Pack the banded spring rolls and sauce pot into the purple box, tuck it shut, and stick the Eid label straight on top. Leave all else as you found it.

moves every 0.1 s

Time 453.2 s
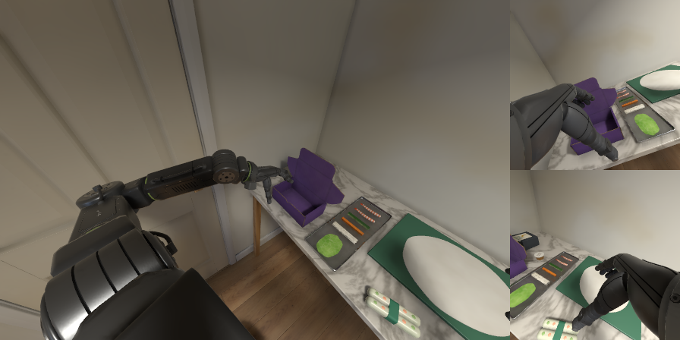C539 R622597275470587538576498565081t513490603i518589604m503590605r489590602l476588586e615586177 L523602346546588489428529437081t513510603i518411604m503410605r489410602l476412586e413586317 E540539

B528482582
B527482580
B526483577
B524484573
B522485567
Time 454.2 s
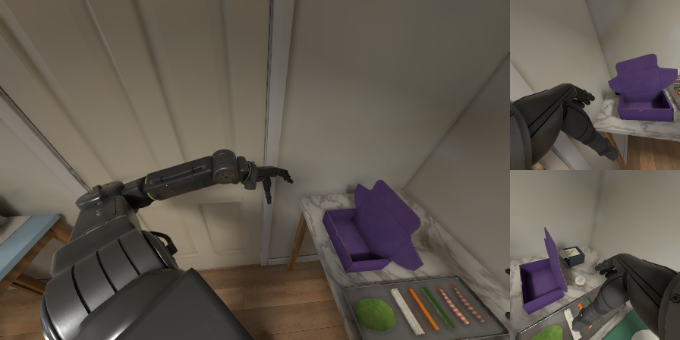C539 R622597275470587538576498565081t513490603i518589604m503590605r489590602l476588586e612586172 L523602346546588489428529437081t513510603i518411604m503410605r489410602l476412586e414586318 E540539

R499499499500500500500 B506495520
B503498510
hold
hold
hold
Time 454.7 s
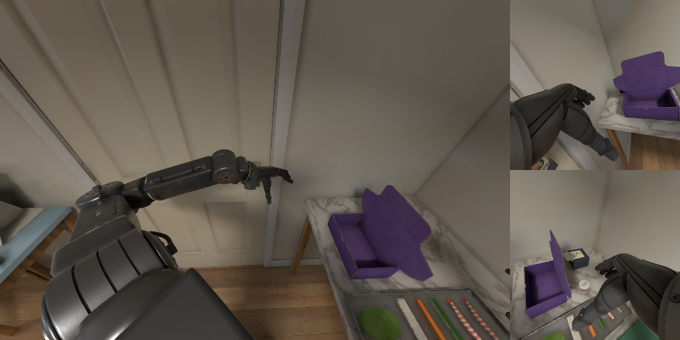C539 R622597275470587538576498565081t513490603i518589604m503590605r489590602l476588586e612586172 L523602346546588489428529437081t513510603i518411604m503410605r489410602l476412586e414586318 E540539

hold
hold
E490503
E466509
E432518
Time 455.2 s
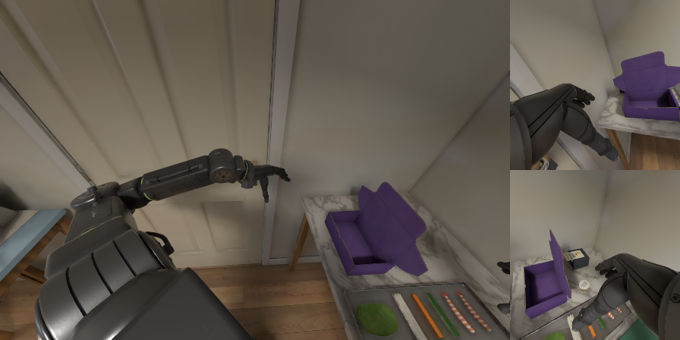C540 R620597280468587537574498568081t513490603i518589604m503590605r489590602l476588586e615586177 L518602346546588490431529434081t513510603i518411604m503410605r489410602l476412586e411585315 E538540

E401526
E382531
E381531
E398527
E431518
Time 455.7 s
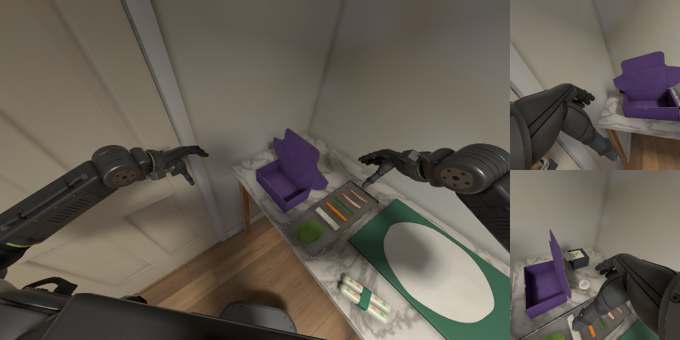C547 R582594332454587517532498595081t513490603i518589604m503590605r489590602l476588586e626584239 L460599340545588514472529409081t513510603i518411604m503410605r489410602l476412586e381583261 E509548

hold
hold
hold
hold
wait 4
Ri501500500r500489501l500497502
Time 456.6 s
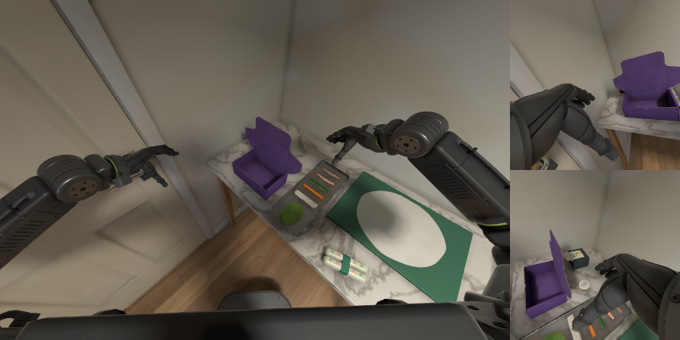C550 R562593345452587508514498599081t513490603i518589604m503590605r489590602l476588586e623583261 L441598331542588522489529405081t513510603i518411604m503410605r489410602l476412586e378582239 E498550

Rm501500500r500467495l501480506
Ri502500500m502500500r501449473l505453495
Rr502457459l506449471
Rr502479460l504468461
Rr501495481l501491472
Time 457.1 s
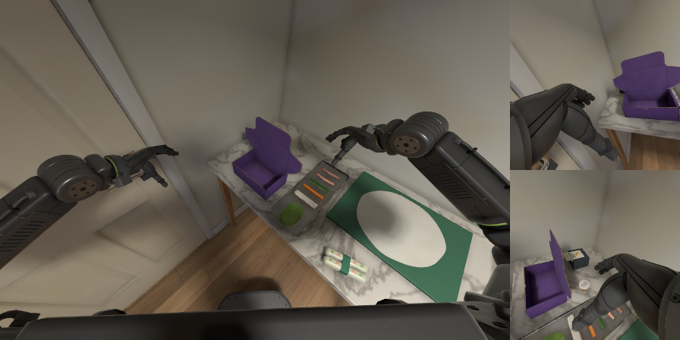C550 R562593345452587508514498599081t513490603i520589604m505590605r491534564l482532564e623583261 L441598331542588522489529405081t513510603i518411604m503410605r489410602l476412586e378582239 E498550

Rl500500487
Rt500501500i500497501m500499500r500500497l500501495
R500502502t500505501i500495501m500495500
R500507508i500496501
R501515518t500509502i500496501m500498500
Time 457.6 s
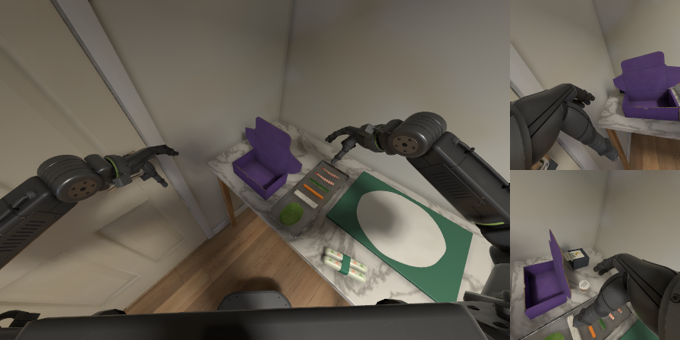C550 R562594346452587508514498599079t513493604i520584605m505586605r492534556l482533550e623584262 L441598331542588522489529405081t513510603i518411604m503410605r489410602l476412586e378582239 E498550

R501523529t500501500i501500500m500499500
R502531539t500499500i500501500m500499500
R502535544i500501500
R502537546
R502537546
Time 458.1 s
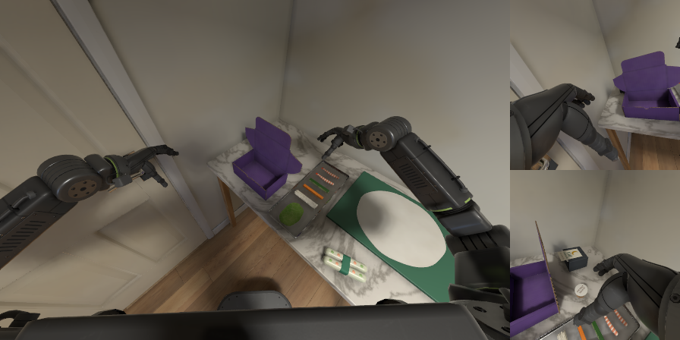C550 R563607363452587507514499599078t513494604i520585606m505584605r492534556l482533550e614592271 L441598331542588522489529405081t513510603i518411604m503410605r489410602l476412586e378582239 E498550

R502538546501502499500
R502538546
R500539544
R499540540
R496543530
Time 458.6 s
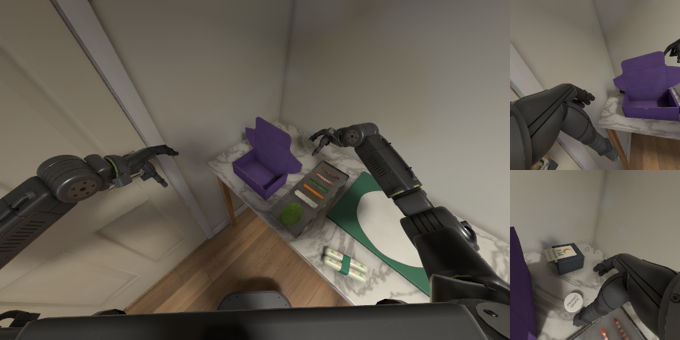C550 R564623381452587508514499599078t513494604i520584606m505584605r492534556l482533550e600597284 L441598331542588522489529405081t513510603i518411604m503410605r489410602l476412586e378582238 E498550

R494545519
R493539510
R494529504
R496517501
hold
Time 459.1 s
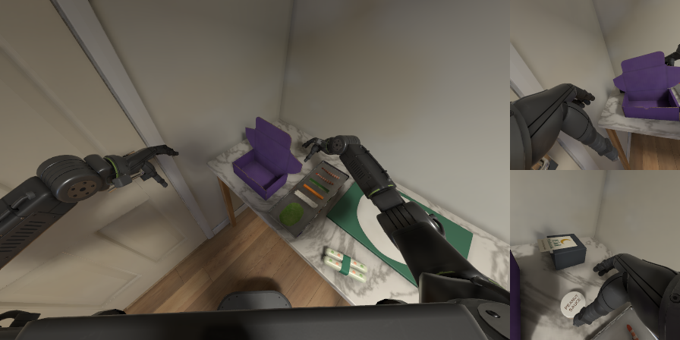C550 R561640388452587509515499599078t513494604i520584606m505584605r492534556l482533550e592601287 L441598331542588522489529405081t513510603i518411604m503410605r489410602l476412586e378582238 E498550

hold
hold
hold
R499506499
R497514499
R493527499
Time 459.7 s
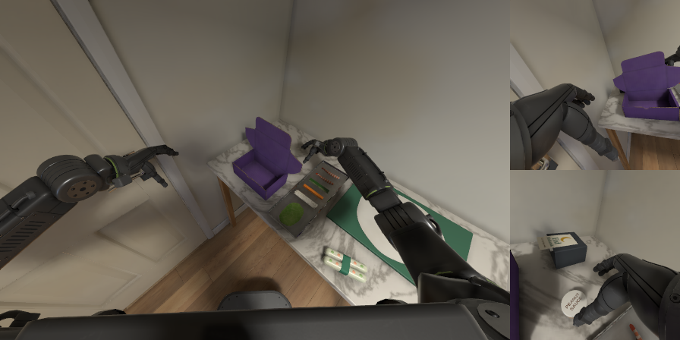C550 R560643389452587509515498599078t513494604i520584606m505584605r492534556l482533550e591601288 L441598331542588522489529405081t513510603i518411604m503410605r489410602l476412586e378582238 E498550

R490535499
R489538499
R491535500
R493530500
R494525500
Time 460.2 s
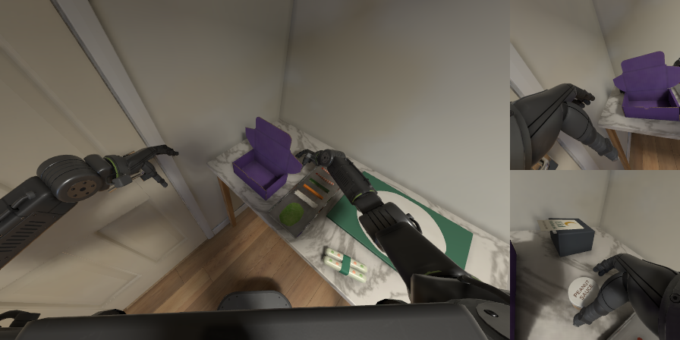C550 R557657389452587509515498599078t513494604i520584606m505584605r492534556l482533550e583605289 L441598331542588522489529405081t513510603i518411604m503410605r489410602l476412586e378582238 E498550

R495518500
R497512500
R498506499
hold
hold
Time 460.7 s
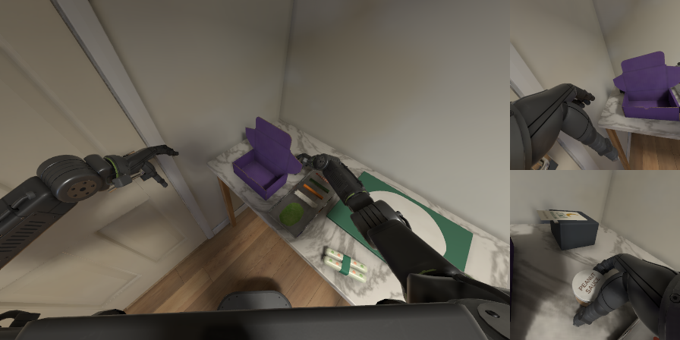C550 R555664389452588509515498599078t513494604i520584606m505584605r492534556l482533550e579605291 L441598331542588522489529405081t513510603i518411604m503410605r489410602l476412586e378582238 E498550

hold
Rt500503500i500499500m500497500
Rt500505500i500497500m500495500
Rt500505500m500495500
Rt500505500i500497499m500495500
Rt500505500i500497499m500495500
Rt500505500i500497500m500495500
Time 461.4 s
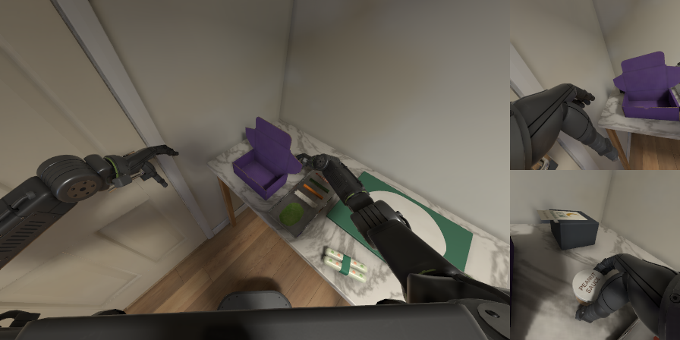C550 R555664389453588509515498599064t513501605i520579605m505577605r492534556l482533550e579605291 L441598331542588522489529405081t513510603i518411604m503410605r489410602l476412586e378582238 E498550

Rt500505500i500495500m500495500
Rt500505500i500494500m500495500
Rt500504500m500495500
Rt500504500i500495500m500495500
Rt500504500i500495500m500495500
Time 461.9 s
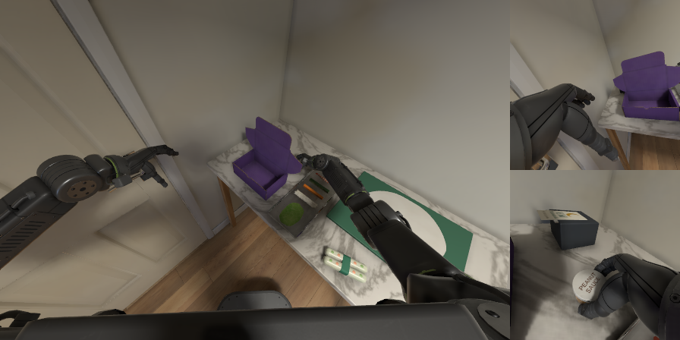C550 R555664389453588509515498599050t513508605i520572605m505570605r492534556l482533550e579605291 L441598331542588522489529405081t513510603i518411604m503410605r489410602l476412586e378582238 E498550

Rt500504500i500495500m500495500
Rt500504500i500495500m500495500
Rt500499500i500495500m500495500
Rt500503500i500499500m500499500
Rt501511499i500497500m500497499r500500498l501500498
Rt501519497i499494499m500495498
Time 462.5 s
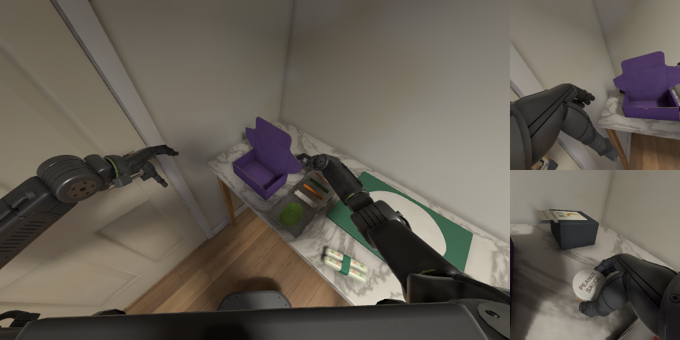C550 R555664389453588509515498599042t513511605i520567605m505565605r492534555l482533549e579605291 L441598331542588522489529405081t513510603i518411604m503410605r489410602l476412586e378582238 E498550

Rt501519497i499492499m500492498r500500497
R501498499t501519497i499489499m500490498l501500498
R501494499r500500498
R501488499r500500498l500500498
R500478498r500500498l500500498
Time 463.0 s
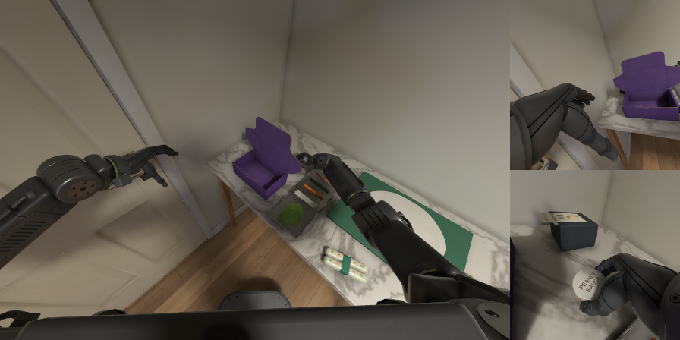C550 R555661389452588509515498599041t513512605i520567606m505564605r492533552l482533546e580605290 L441598331542588522489529405081t513510603i518411604m503410605r489410602l476412586e378582238 E498550

R500467498
R500455498r500500498l500500498e521492497
R502447498
R504444495
R509446491t502520496r500501498l500501499
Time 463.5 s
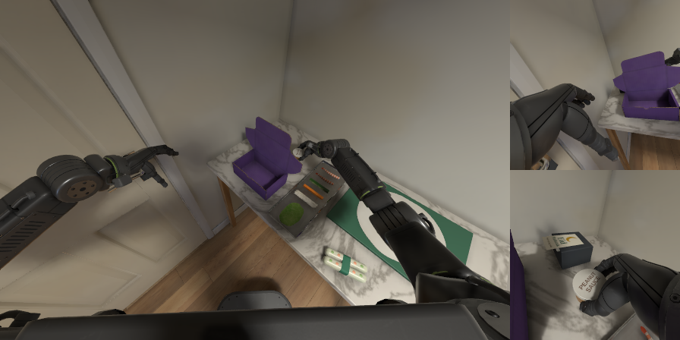C550 R555641388453588509516498599041t513512605i520566606m505563605r492533549l482533544e589602288 L441598331542588522489529405081t513510603i518411604m503410605r489410602l476412586e378582238 E498550

R518458480
R529472469500500501500
R538486459499501501500
R543493454
R545496452
